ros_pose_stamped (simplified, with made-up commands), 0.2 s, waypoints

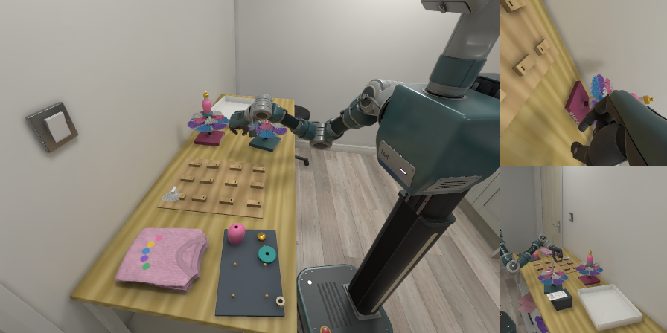R 461 -469 145, -14 -51 -85, 95 -32 4, 7, tips 15 31 124, 16 64 126, 7 42 72, -10 41 64, -22 40 57. Base. Camera 526 435 634, -10 -79 -60, -99 11 2
pose: {position: {x: 0.4614, y: -0.4687, z: 0.1454}, orientation: {x: 0.784, y: 0.556, z: -0.213, w: 0.175}}
gripper: {position: 0.0072}
thumb: {thumb_x: 0.0151, thumb_y: 0.0308, thumb_z: 0.1241}
index: {index_x: 0.0155, index_y: 0.0637, index_z: 0.1255}
middle: {middle_x: 0.0069, middle_y: 0.0423, middle_z: 0.0716}
ring: {ring_x: -0.0103, ring_y: 0.0411, ring_z: 0.0638}
little: {little_x: -0.0222, little_y: 0.0399, little_z: 0.0571}
base: {forward: 0.0000, left: 0.0000, turn_left: 0.000}

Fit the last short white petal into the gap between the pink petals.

pose: {position: {x: 0.5119, y: -0.4274, z: 0.1334}, orientation: {x: 0.782, y: 0.560, z: -0.209, w: 0.177}}
thumb: {thumb_x: 0.0149, thumb_y: 0.0308, thumb_z: 0.1241}
index: {index_x: 0.0163, index_y: 0.0634, index_z: 0.1254}
middle: {middle_x: 0.0059, middle_y: 0.0433, middle_z: 0.0736}
ring: {ring_x: -0.0102, ring_y: 0.0407, ring_z: 0.0654}
little: {little_x: -0.0220, little_y: 0.0403, little_z: 0.0573}
base: {forward: -0.0007, left: -0.0005, turn_left: 0.000}
